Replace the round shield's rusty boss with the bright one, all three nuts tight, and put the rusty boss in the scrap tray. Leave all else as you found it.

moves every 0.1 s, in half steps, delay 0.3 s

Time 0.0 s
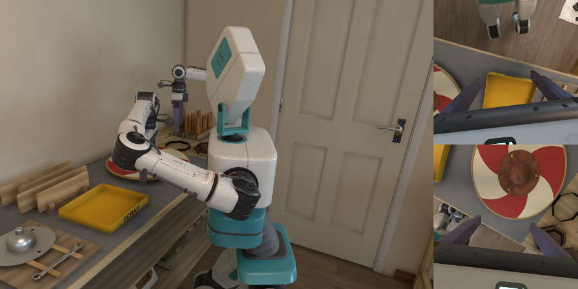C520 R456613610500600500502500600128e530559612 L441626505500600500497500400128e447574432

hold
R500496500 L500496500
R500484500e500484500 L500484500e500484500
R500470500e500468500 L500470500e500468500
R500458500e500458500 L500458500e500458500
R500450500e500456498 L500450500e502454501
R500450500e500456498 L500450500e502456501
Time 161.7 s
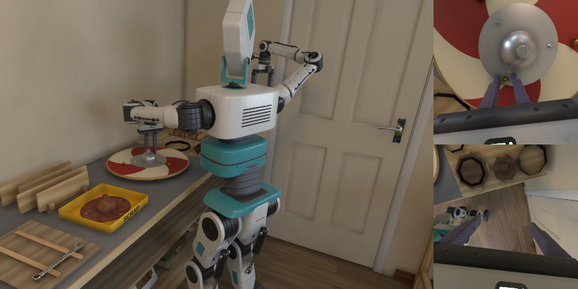C520 R565583688500600500574500567128e618529636 L416663638500600500416500446030e415585564

L519470495500406500500
L535480494500394500500
L549492490500390500500
L555498491500390500500
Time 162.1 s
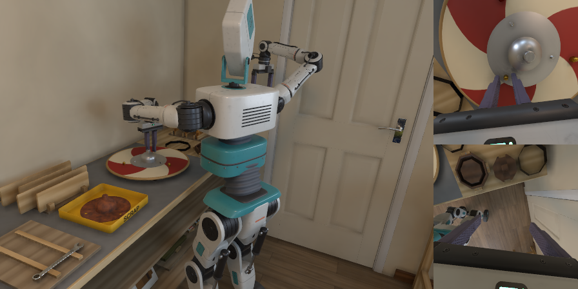C520 R565583688500600500574500567128e618529636 L418658638500600500445500416030e414582563

L555500489500390500500
L552500484500390498500
L546500479500390498500
L539500474500390500500
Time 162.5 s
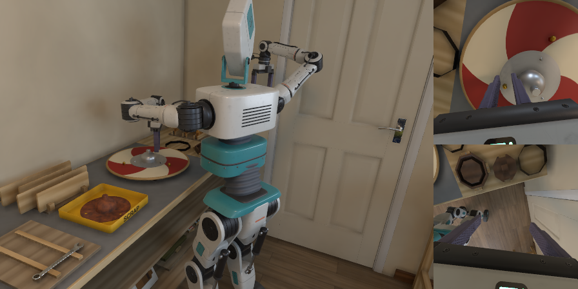C520 R565583688500600500574500567128e618529636 L426656636500600500514500401030e413582563

L534500469500390500500
L528502462501390498500
L523502458501390498500
L517502451500390498500
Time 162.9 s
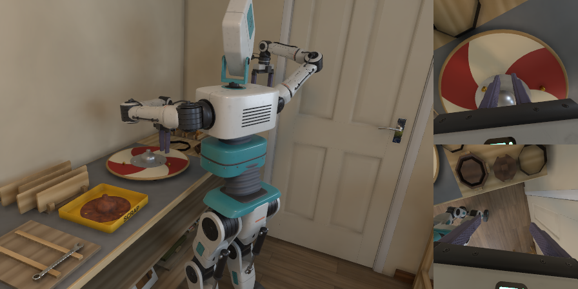C520 R565583688500600500574500567128e617529636 L438656631499600500587501451030e412584560

L514502447498390500500
L512502446498390500500
L512502446500392498500
L512504446500392498500
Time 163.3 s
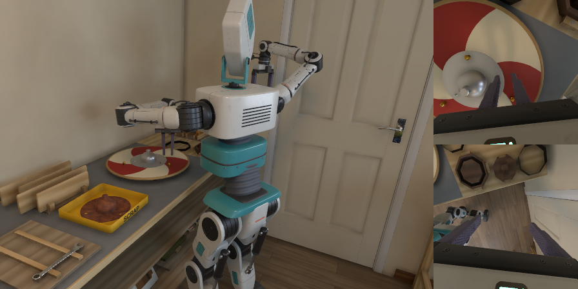C520 R565583688500600500574500567128e618529636 L442656621500600501595500531030e408587553

L510504448500398500500
L509502459498418500500
L506502472498444499500
L503500487500472498500
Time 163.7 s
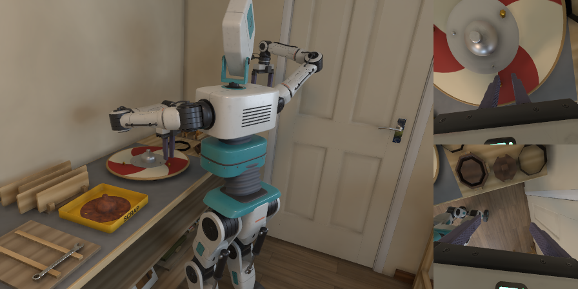C520 R565583688500600500574500567128e618529636 L445657610500600501543500590030e405590544

L501500496500490500500
hold
hold
hold
